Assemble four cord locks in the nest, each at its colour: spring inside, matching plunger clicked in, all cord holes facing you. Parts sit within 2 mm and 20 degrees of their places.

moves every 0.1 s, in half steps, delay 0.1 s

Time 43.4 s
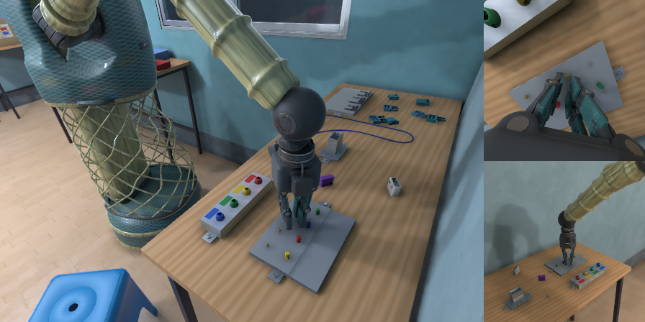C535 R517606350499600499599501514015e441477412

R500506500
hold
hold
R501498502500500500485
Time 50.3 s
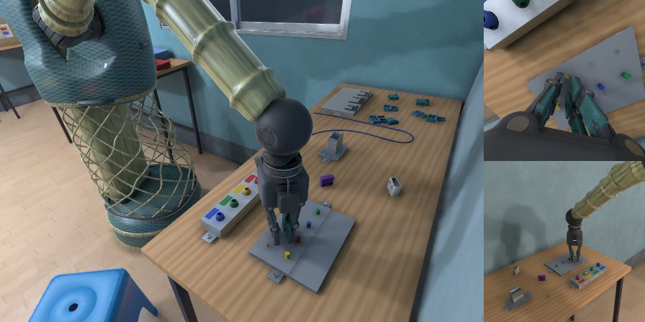C535 R509606341499600500599501514015e436478406

R501506502
hold
hold
R499498503500500500485
hold
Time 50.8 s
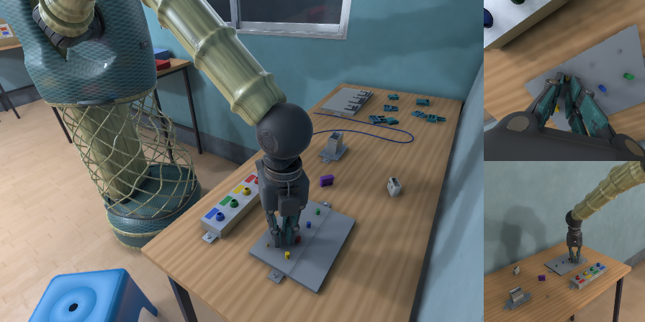C535 R510608341499600500599501514015e437479406

hold
R500498500
hold
hold
R500482500
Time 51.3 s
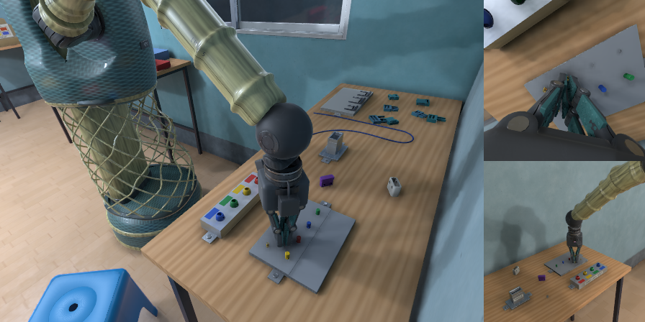C535 R509608341499600500599501514004e437479406

R499466503
R493456509500492500500
R483458516500484500500
R473464524500480500500
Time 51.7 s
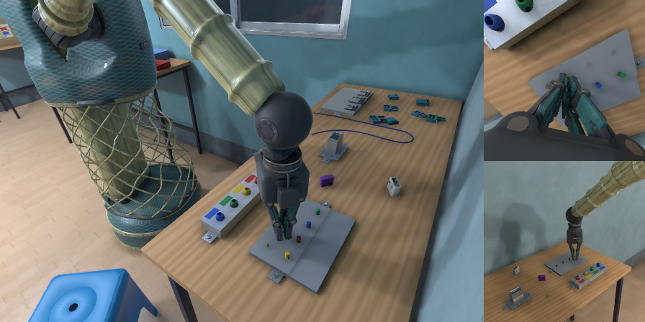C535 R509602342499600500599501516004e435475407

R460474534501476502500
R448484542501474502500
R441490547500474500500
R441496547500476500500
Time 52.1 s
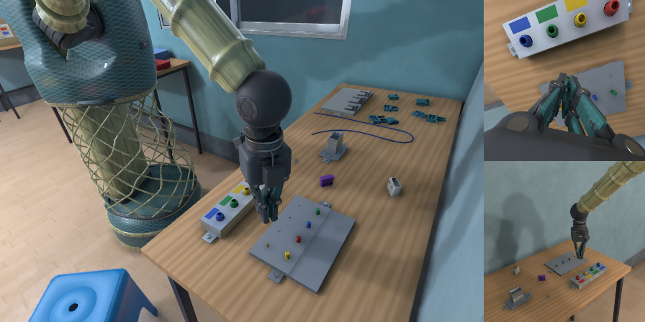C535 R501597348499600500594501533004e428463407

R448502542501476502500
R460508534501478502500
R471510525501482502500
R483510516501488502500
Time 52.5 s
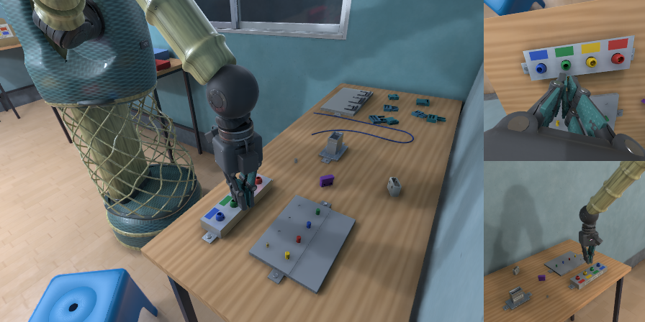C535 R490597357499600499587501549004e421454408

R492508507
R499504503
hold
R501500502
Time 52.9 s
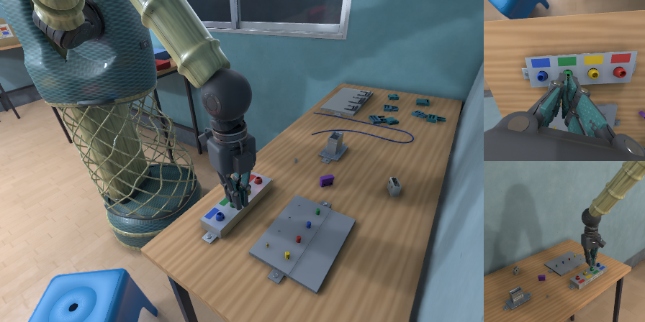C535 R487599359498600500584501554004e420453407

hold
hold
R501504502
R501508502499500498500
R500510500
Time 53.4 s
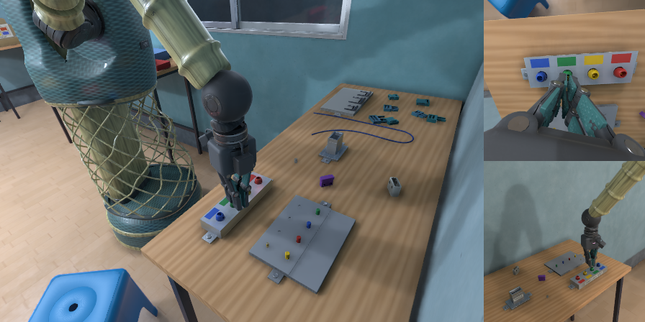C535 R487600359499600500584501554004e420454407

R498506501
R499502503
hold
hold
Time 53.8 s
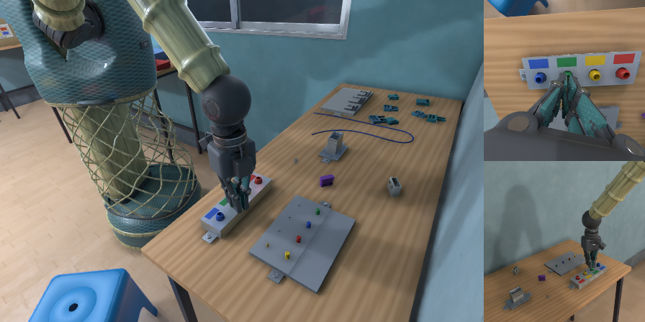C535 R487601359499600500584501554004e420455407

hold
R500500500500500500510
R500498500500500500509e495502493
hold
hold
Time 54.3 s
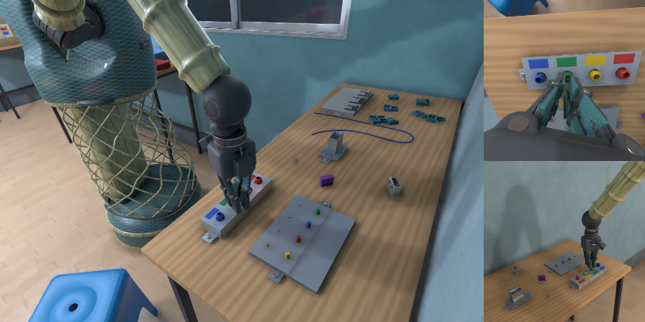C535 R487601359499600500584501554015e420455406

hold
hold
R498482501
R500468500
R505468491500508500500
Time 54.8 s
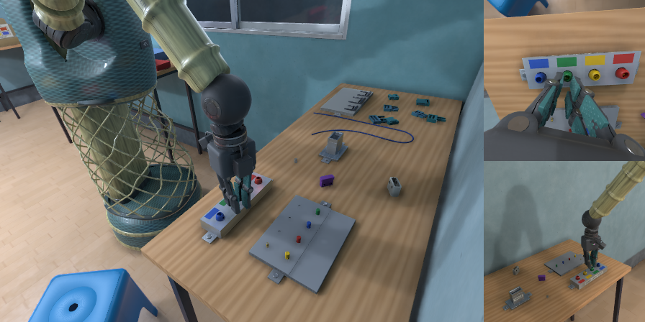C535 R487600359499600500584501554015e419454406

R511476480500516500500
R521486466500520500500
R526490453500524500500
R534494439500526500500
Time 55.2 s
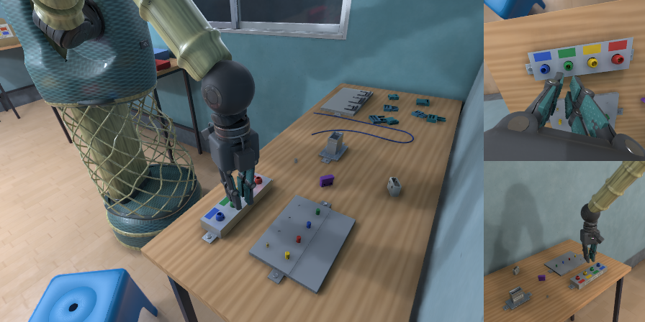C535 R490595355499600500589501545015e420453407

R540500432500526500500
R540510432500524500500
R537516436498524501500
R527524450497522499500
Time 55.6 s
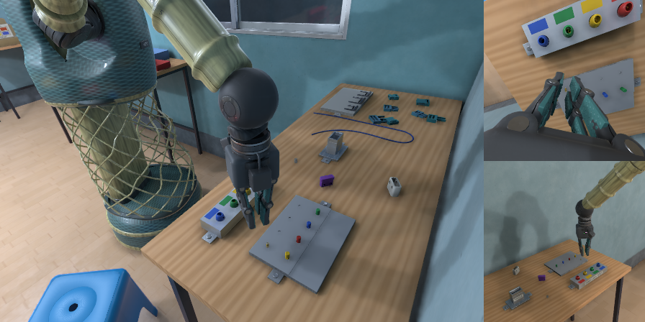C535 R498595341499600501596501527015e426464404

R519532467499518498500
R510536481499512498500
R505536491
R502522499
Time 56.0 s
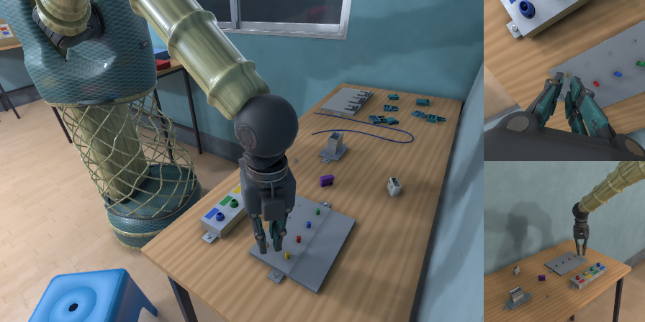C535 R502602332499600500599501514015e431476402

hold
hold
hold
R500506500
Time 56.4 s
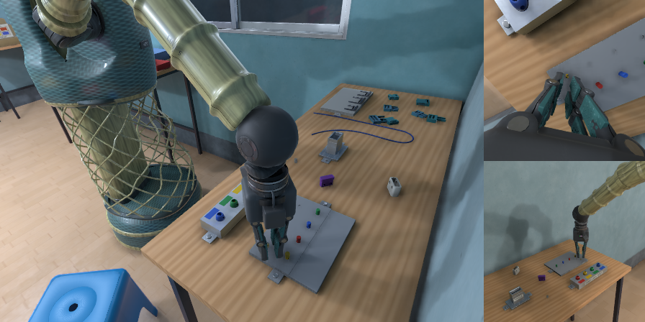C535 R502604332499600500599501514015e432478402

R500514500
R498514501
R499510503
R501504502
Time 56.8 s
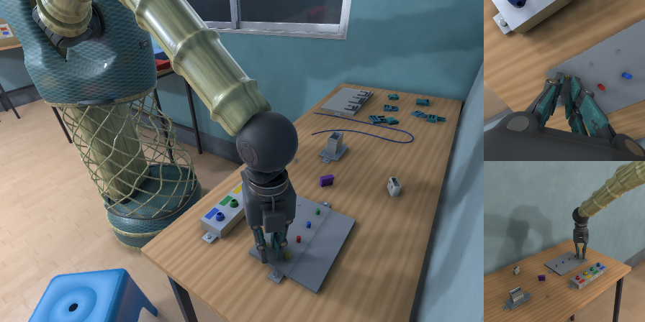C535 R502607332499600500599501514015e432480402

R501502502
hold
R498498501500500500485
hold
